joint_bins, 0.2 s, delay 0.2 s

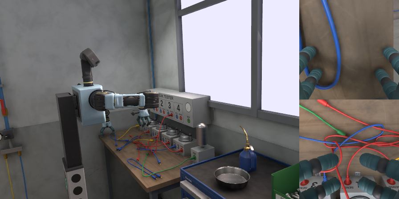R joints 87 28 -94 109 86 -86 -8, 399 -46 201, -1 0 -100, 1 100 0, 23, tips 18 -20 109, 19 20 109, -19 20 109, -19 -20 109. L joints 50 96 -98 99 85 -42 -7, 273 519 13, 0 1 -100, -97 22 0, 92, tips 19 55 131, 19 -54 131, -19 -50 131, -19 49 131. Torso joints 825. Base. Camera -234 -1498 674, 42 89 -17, 89 -44 -7

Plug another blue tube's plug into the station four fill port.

128 128 128 128 128 128 128 52 128 128 128 128 128 128 128 128 128 128 128 128 130 129 131 129 128 124 129 163 128 117 129 128 142 129 128 144 129 128 110 129 128 128 128 128
